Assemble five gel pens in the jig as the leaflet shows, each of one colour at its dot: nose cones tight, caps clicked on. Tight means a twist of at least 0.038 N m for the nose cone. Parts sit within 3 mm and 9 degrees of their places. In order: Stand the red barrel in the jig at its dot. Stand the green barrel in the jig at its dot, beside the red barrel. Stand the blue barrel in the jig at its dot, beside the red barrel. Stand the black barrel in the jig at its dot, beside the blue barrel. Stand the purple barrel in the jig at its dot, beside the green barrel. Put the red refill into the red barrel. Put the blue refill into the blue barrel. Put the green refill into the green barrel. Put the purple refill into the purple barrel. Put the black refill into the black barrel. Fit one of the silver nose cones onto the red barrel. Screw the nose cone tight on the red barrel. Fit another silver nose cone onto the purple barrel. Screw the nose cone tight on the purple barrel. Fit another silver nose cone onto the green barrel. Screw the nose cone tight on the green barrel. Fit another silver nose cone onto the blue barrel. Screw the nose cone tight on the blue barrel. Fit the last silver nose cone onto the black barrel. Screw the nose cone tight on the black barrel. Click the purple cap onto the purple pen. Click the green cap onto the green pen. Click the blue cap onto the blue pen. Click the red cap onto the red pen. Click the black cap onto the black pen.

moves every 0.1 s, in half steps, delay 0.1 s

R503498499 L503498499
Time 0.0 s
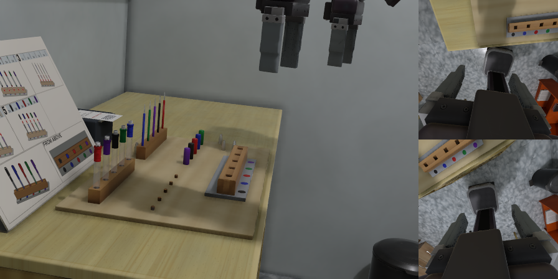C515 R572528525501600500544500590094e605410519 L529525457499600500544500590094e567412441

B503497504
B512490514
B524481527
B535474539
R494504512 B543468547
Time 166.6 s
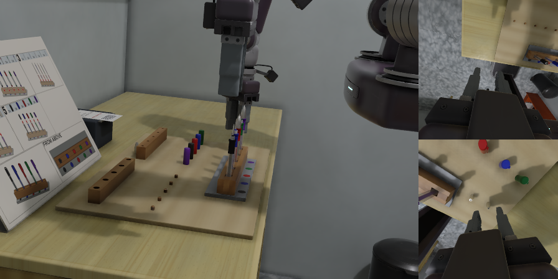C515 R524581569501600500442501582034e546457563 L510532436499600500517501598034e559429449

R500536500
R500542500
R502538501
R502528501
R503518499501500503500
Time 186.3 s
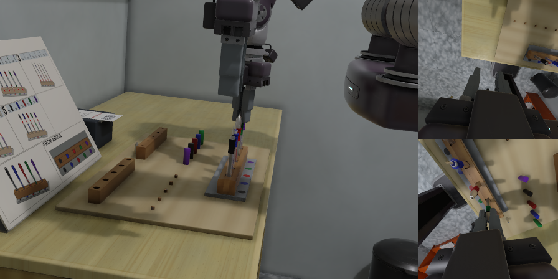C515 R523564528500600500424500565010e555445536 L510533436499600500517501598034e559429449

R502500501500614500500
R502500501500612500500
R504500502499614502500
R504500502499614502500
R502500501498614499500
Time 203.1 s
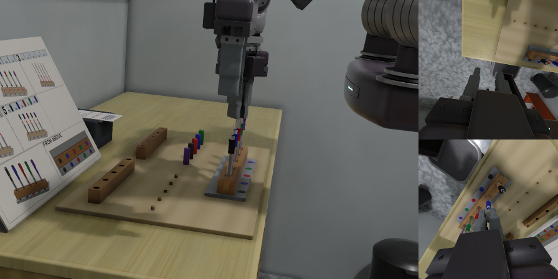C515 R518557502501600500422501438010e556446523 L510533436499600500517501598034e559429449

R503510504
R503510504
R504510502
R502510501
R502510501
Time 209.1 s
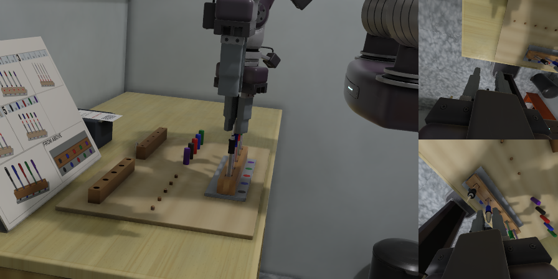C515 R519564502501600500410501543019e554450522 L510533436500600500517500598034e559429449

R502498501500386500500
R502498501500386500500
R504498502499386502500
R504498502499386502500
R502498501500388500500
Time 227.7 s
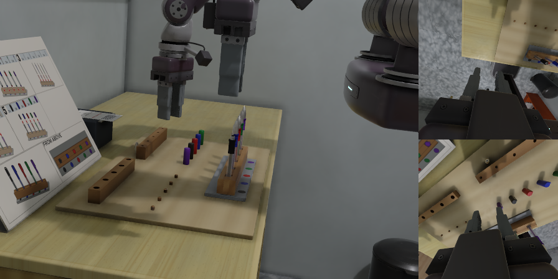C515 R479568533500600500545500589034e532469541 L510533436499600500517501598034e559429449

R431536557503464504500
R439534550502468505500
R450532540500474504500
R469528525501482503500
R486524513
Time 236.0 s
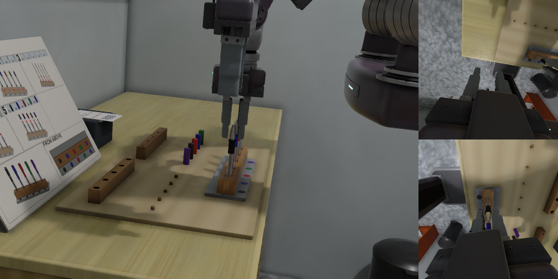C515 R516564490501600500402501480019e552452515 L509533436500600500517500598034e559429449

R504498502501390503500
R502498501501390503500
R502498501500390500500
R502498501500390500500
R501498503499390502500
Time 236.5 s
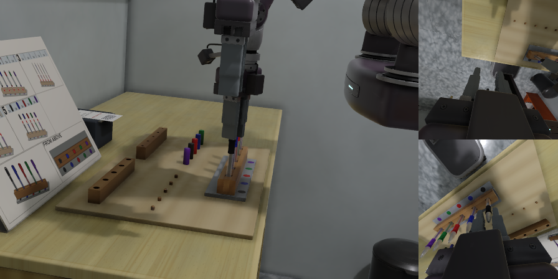C515 R516564490501600500464500407019e552452515 L510533436499600500517501598034e559429449

R501498503499390502500
R504498502500396500500
R504500502500434500500
R502500501500476500500
hold
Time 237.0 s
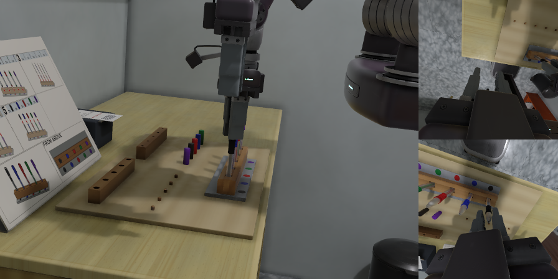C515 R516564490501600500532500405019e552452515 L510533436499600500517500598034e559429449

hold
R504498502500546500481
R504498502500592500500
R502498501500614500500
R502498501500614500500
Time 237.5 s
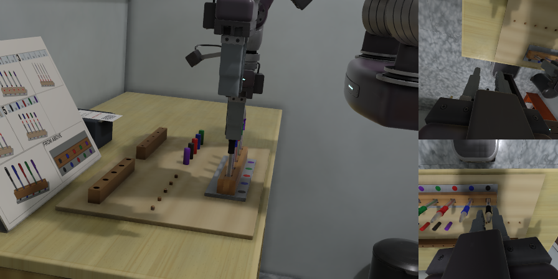C515 R516564490501600500480500402019e552452515 L510533436499600500517501598034e559429449

R502498501500612500500
R502498501500612500500
R502498501500614500500
R504498502500614500500
R504498502500614500500
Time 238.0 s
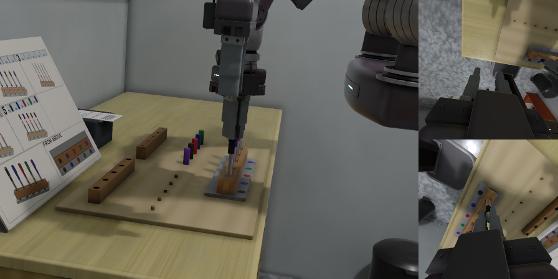C515 R516564490500600500405500468010e553452515 L510533436499600500517501598034e559429449

R502498501500612500500
R502498501498614499500
R502498501498614499500
R503498504498612499500
R504498502500612500500
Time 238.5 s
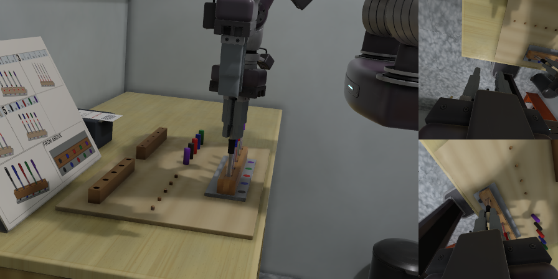C515 R516564490500600500423500564010e553452515 L510533436499600500517501598034e559429449

R502498501500614500500
R502498501500614500500
R502498501498614499500
R504498502498612499500
R504498502498614499500
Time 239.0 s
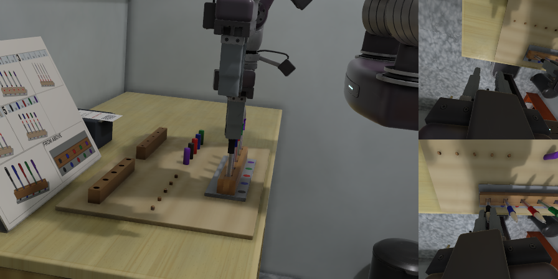C515 R516564490500600500516500599010e553452515 L510533436499600500517501598034e559429449

R502498501500614500500
R502498501500614500500
R502498501500614500500
R504498502499614502500
R504498502499612502500
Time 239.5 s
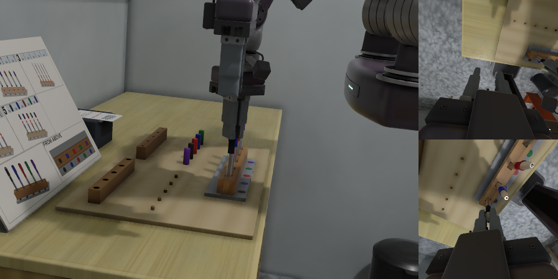C515 R516564490500600500593499536010e553452515 L510533436499600500517500598034e559429449

R502498501498612499500
R502498501498614499500
R502498501500614500500
R502498501500606500500
R502498501500566500500
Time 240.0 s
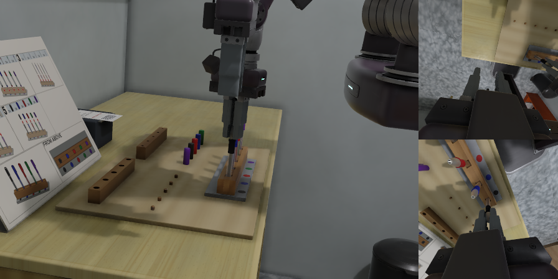C515 R516564490501600500579500439010e553452515 L509533436500600500517500598034e559429449

hold
R504498502500504500500
hold
hold
R502498501500454500510
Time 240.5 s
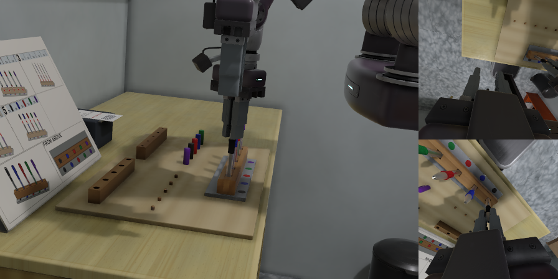C515 R516564490501600500572500431010e553452515 L510533436499600500517501598034e559429449

R502498501499406502509
R502498501499386502500
R503498504500386500500
R503498504500386500500
R502498501500386500500
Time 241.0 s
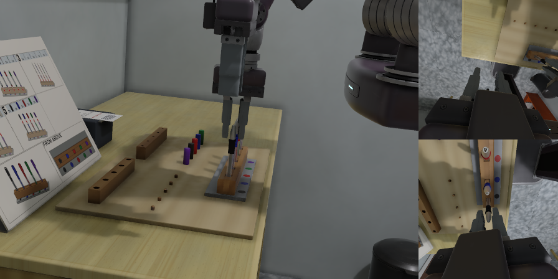C515 R516564490500600500598500519019e553452515 L510533436499600500517501598034e559429449

R502498501500386500500
R502498501500388500500
R502500501500386500500
R502500501499386502500
R504498502499386502500
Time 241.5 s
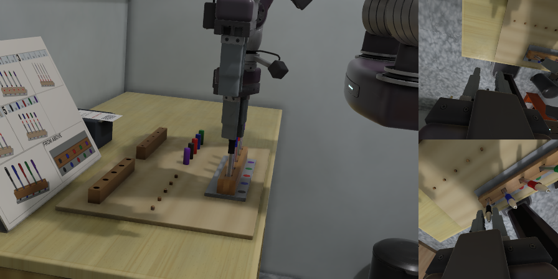C515 R516564490500600500533500594019e553453515 L510533436499600500517501598034e559429449

R503498504502386501500
R501498503502386501500
R502498501500386500500
R502498501500386500500
R504498502500386500500
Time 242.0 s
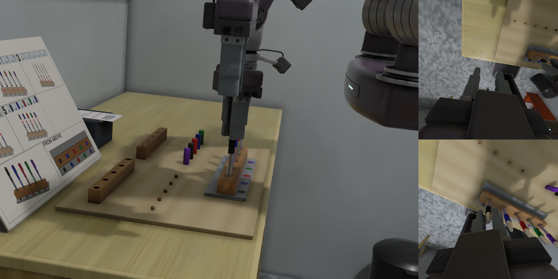C515 R516564490501600500435500576019e553453515 L510533436500600500517500598034e559429449

R504498502500388500500
R504498502499388502500
R502498501499386502500
R501498503501384503500
R501498503502386501500
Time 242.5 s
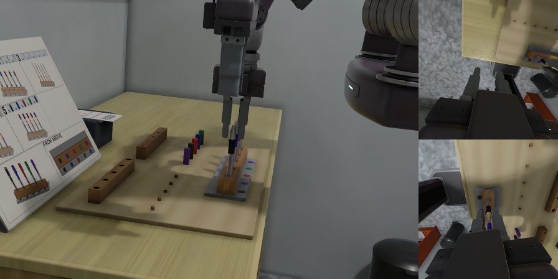C515 R516564490500600500402500483019e553452515 L510533436499600500517501598034e559429449

R502498501500386500500
R502500501500386500500
R504500502499386502500
R504498502499386502500
R502498501499386502500
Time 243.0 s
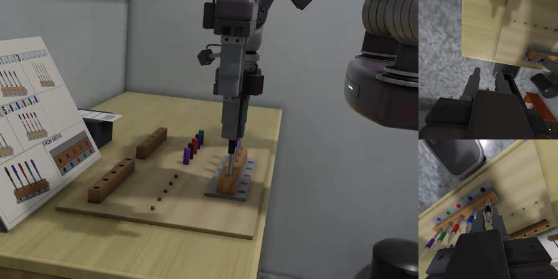C515 R516564490500600500465500406019e553453515 L510533436499600500517501598034e559429449

R502498501500386500500
R502498501502394501500
R501498503499432502500
hold
R504498502500496500500
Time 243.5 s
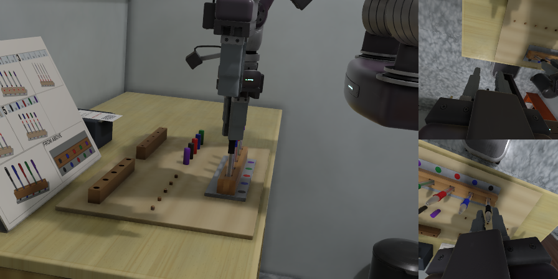C515 R516564490500600500536500407019e553453515 L510533436499600500517500598034e559429449

hold
R502498501
R502498501500510500481
R502498501500548500500
R504498502500588500500
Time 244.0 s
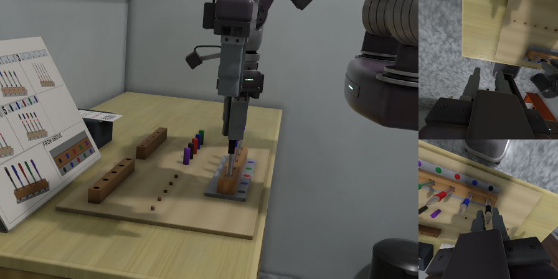C515 R516564490500600500523500403010e553453515 L510533436499600500517500598034e559429449

R504498502500610500500
R504498502500614500500
R502498501500614500500
R502498501500614500500
R502498501498614499500
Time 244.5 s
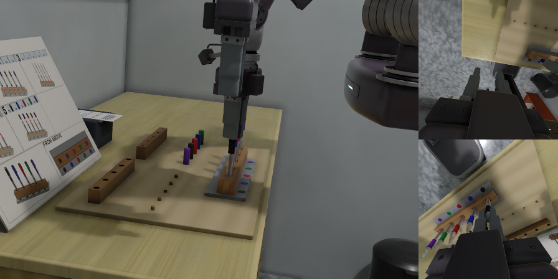C515 R516564490500600500429501430010e553453515 L510533436499600500517501598034e559429449

R502498501498614499500
R502498501500614500500
R502498501500614500500
R504498502500614500500
R504498502500614500500
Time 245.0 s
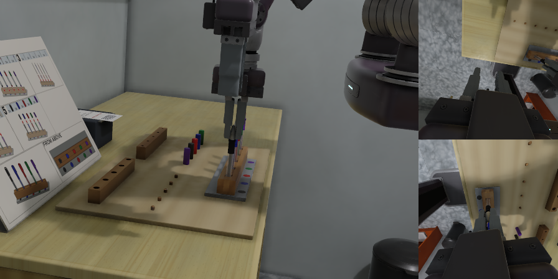C515 R516564490500600500404500526010e553453515 L510533436500600500517500598034e559429449

R502498501498614499500
R502498501498614499500
R502498501500614500500
R502498501500614500500
R504498502498614499500
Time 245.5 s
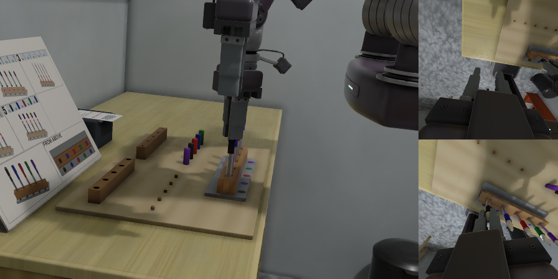C515 R516564490500600501474500597010e553453515 L510533436500600500517500598034e559429449

R504498502497612501500
R504498502500614500500
R502498501500614500500
R502498501500614500500
R502498501498614499500
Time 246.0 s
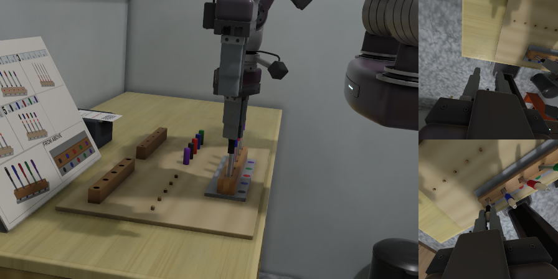C515 R516564490501600501570499571010e553453515 L510533436499600500517500598034e559429449

R502498501497614501500
R503498504499614502500
R504498502500614500500
R502498501500614500500
R502500501500614500500
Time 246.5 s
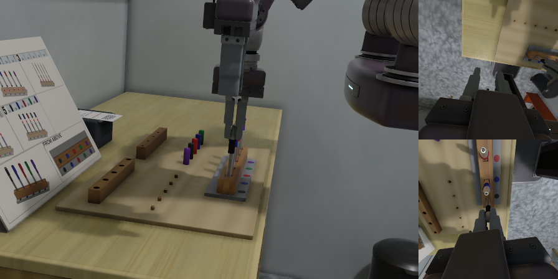C515 R516564490500600500597500475010e553453515 L510533436499600500517500598034e559429449

R502500501500606500500
R504498502500568500500
hold
R502498501500504500500
hold
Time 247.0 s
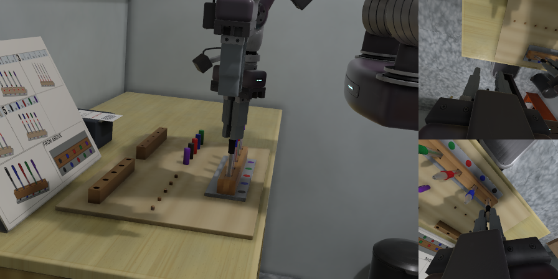C515 R516564490500600500572500431010e553453515 L510533436499600500517501598034e559429449

hold
R504498502499454502510
R504498502499408502509
R502498501500388500500
R501498503500386500500
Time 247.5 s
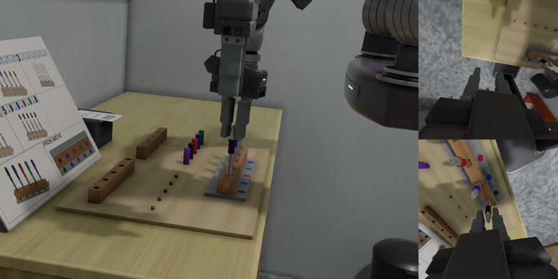C515 R516564490500600500597500477019e553453515 L510533436499600500517501598034e559429449

R501498503500386500500
R502498501500386500500
R502498501500386500500
R504498502500384500500
R504498502500386500500
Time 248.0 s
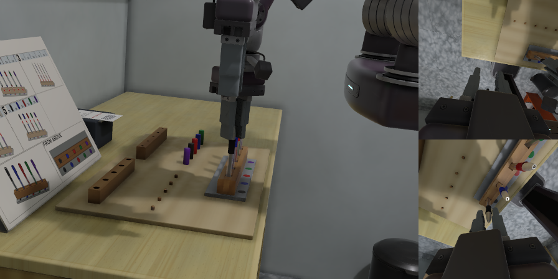C515 R516564490500600500569500573019e553453515 L510533436499600500517501598034e559429449

R502500501500386500500
R502500501499386502500
R501498503499386502500
R501498503502386501500
R504498502502386501500
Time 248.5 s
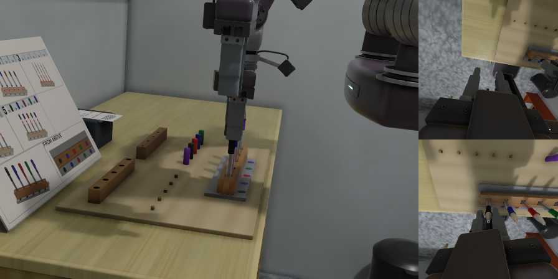C515 R516564490500600500472500596019e553453515 L510533436499600500517501598034e559429449

R504498502500386500500e496496495 Le500502500
R502498501500386500500
R502498501500386500500
R504500502500386500500
R503498504499386502500
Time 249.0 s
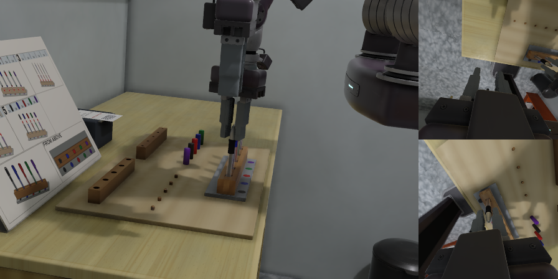C515 R516564490501600500403501524019e552452515 L510533436500600500517500598034e559429449

R501498503499388502500
R502498501501386503500
R502498501502386501500
R502498501500386500500
R502498501500386500500
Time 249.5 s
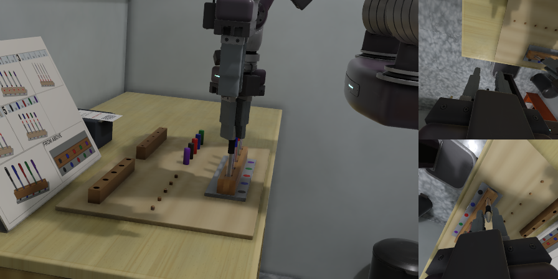C515 R516564490501600500430501428019e552453514 L510533436500600500517500598034e559429449

R504498502499386502500
R504498502499386502500
R503498504499386502500
R501498503500394500500
R502500501500434500500
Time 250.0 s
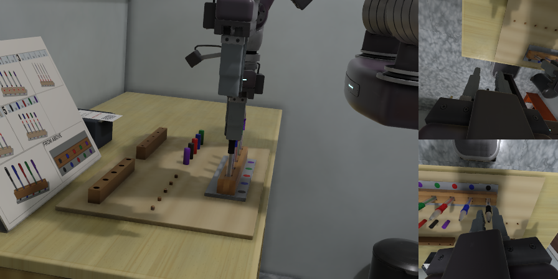C515 R516564490500600500525500403019e552452515 L510533436499600500517501598034e559429449

R502500501500474500500
hold
hold
R504498502500548500481
R502498501500594500500
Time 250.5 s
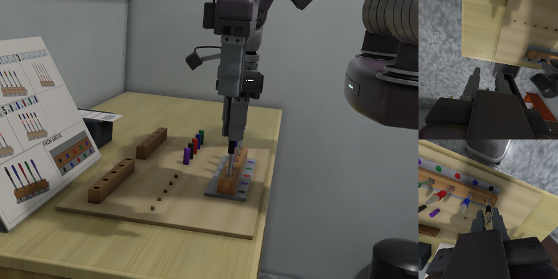C515 R516564490501600500524500403019e552453515 L510533436499600500517501598034e559429449

R502498501500612500500
R502498501500614500500
R504498502500616500500
R504498502500614500500
R502498501500612500500
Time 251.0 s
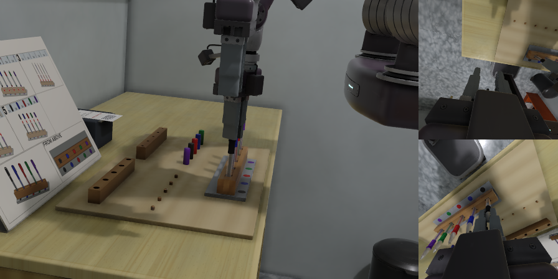C515 R516564490500600500429500430010e553452515 L510533436499600500517501598034e559429449

R502500501500614500500
R502500501500614500500
R504498502498614499500
R504498502498614499500
R502498501498614499500
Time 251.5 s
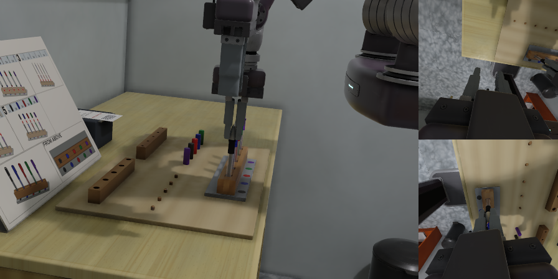C515 R516564490500600500404500526010e553453515 L510533436500600500517500598034e559429449

R502498501500614500500
R502498501500614500500
R504498502498614499500
R504498502498614499500
R502498501498614499500
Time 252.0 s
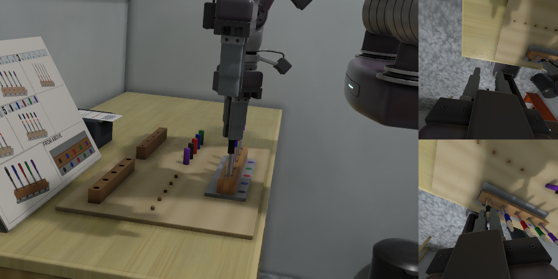C515 R516564490500600500474500597010e553453515 L510533436500600500517500598034e559429449

R502498501500614500500
R502498501500614500500
R504498502500614500500
R504500502497614501500
R502500501497614501500
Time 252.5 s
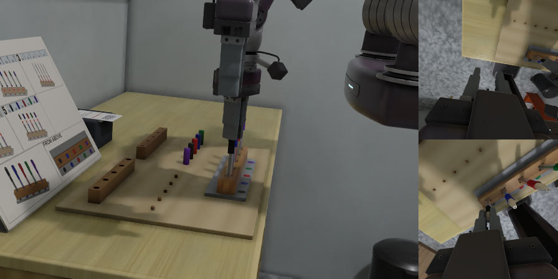C515 R516564490500600500570500571010e553453515 L510533436500600500517500598034e559429449

R502498501500614500500
R502498501500614500500
R502498501500614500500
R504498502498614499500
R504498502499614502500
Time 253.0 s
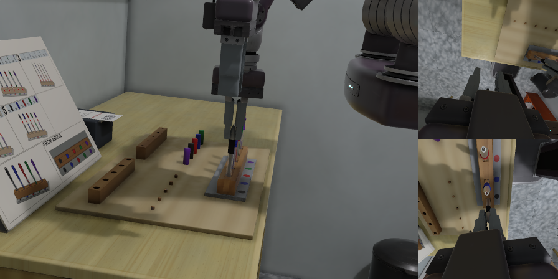C515 R516564490501600500597499475010e552453515 L509533436500600500517500598034e559429449

R502498501499606502500
R502498501500566500500
R502498501500526500500
hold
hold
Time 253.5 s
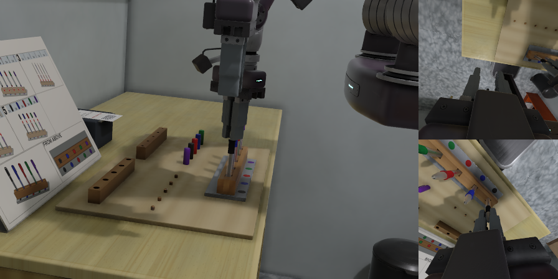C515 R516564490500600500572500431010e553453514 L509533436500600500517500598034e559429449

R503498504500458500510
R503498504500416500509
R502500501500398500500
R502500501500398500500
R502498501500398500500
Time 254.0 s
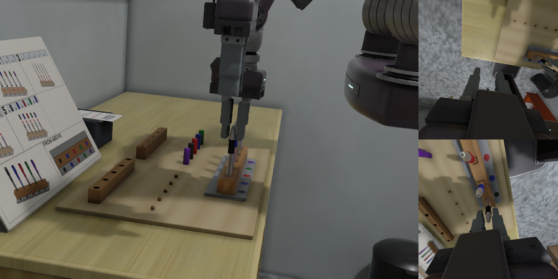C515 R516564490500600501600500490019e553453514 L510533436499600500517500598034e559429449

R502498501499400502500
R504498502500398500500
R504498502500398500500
R502498501500398500500
R501498503500398500500
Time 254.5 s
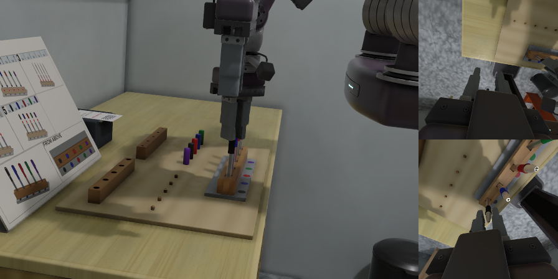C515 R516564490500600500567500574019e553453515 L510533436499600500517501598034e559429449

R501498503500398500500
R502498501500398500500
R502498501500398500500
R504498502500400500500
R504498502500398500500
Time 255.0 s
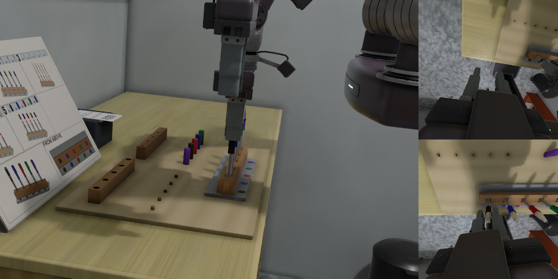C515 R516564490500600500481500598019e553453515 L510533436499600500517500598034e559429449

R502498501500398500500
R502498501499400502500
R501498503499406502500
R501498503502438501500
hold
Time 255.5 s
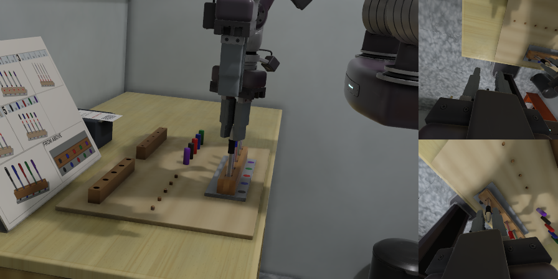C515 R516564490500600500416500554019e553453515 L510533436499600500517501598034e559429449

R502500501500496500500
hold
R504498502
R504498502500508500481
R502498501500538500500
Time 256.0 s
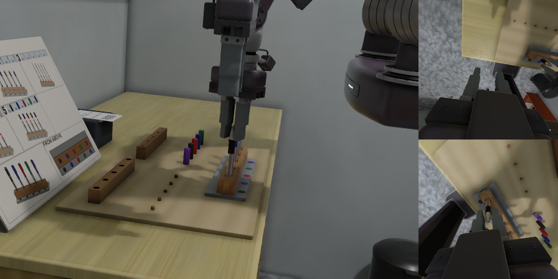C515 R516564490501600500416500554019e553453515 L510533436499600500517501598034e559429449

R502498501500570500500
R502498501500588500500
R502498501499592502500
R502498501499592502500
R504498502500592500500
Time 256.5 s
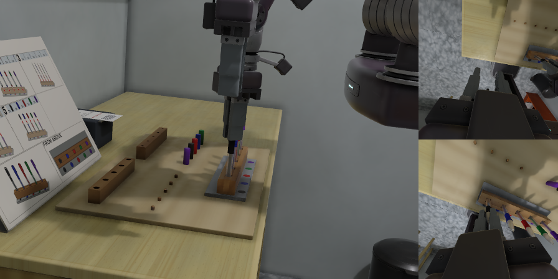C515 R516564490500600500475500597010e553453515 L510533436499600500517501598034e559429449

R502498501498592499500
R502498501498592499500
R501498503500592500500
R502498501500588500500
R502498501500572500500
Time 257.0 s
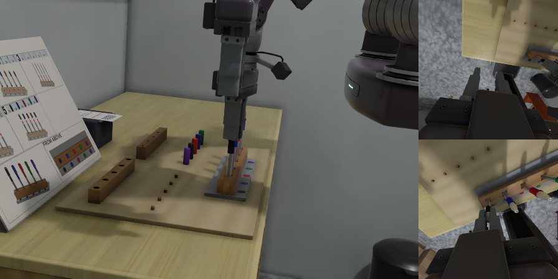C515 R516564490501600500554499584010e552453515 L510533436500600500517500598034e559429449

R504498502499556502500
R504498502499548502500
R502498501500546500500
R502498501500546500500
R502498501498546499500
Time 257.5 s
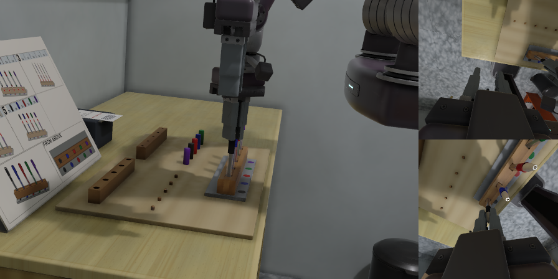C515 R516564490500600501586499550010e553453514 L510533436499600500517501598034e559429449

R504498502498544499500
R501498503500544500500
R501498503499544502500
R502498501499546502500
R504498502500546500500
